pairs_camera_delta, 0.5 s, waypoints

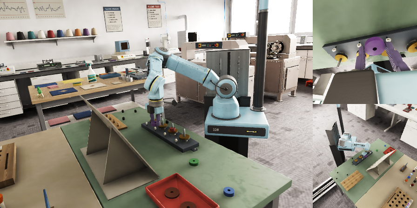R 7 90 1035, 7 95 30, -53 -22 82, 43. Base. Camera 481, -8 -95 -29

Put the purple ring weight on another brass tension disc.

position x=+30 y=-42 z=+61 rotation rx=+0.1 ry=+0.0 rz=-0.3 grip=-10 | base forward=+0 left=+0 turn_left=+0.0
